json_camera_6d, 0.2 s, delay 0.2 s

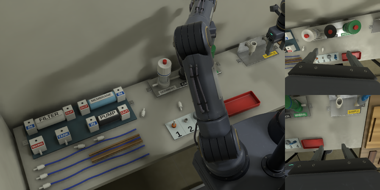R 543 -187 1456, 0 60 80, 91 -33 25, 60. L 219 -186 1430, 0 59 80, 98 -15 11, 96. Base. Camera 1281, 0 -60 -80
{"right": {"position": [0.543, -0.187, 1.456], "rotation": [-0.416, -0.724, 0.550, 0.909, -0.333, 0.250], "gripper": 0.060}, "left": {"position": [0.219, -0.186, 1.430], "rotation": [-0.181, -0.791, 0.584, 0.983, -0.148, 0.105], "gripper": 0.096}, "base": [0.000, 0.000, 0.000]}

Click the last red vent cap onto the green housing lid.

{"right": {"position": [0.542, -0.187, 1.456], "rotation": [-0.416, -0.725, 0.549, 0.909, -0.334, 0.249], "gripper": 0.060}, "left": {"position": [0.156, -0.131, 1.359], "rotation": [-0.387, -0.740, 0.551, 0.922, -0.313, 0.228], "gripper": 0.110}, "base": [0.000, 0.000, 0.000]}
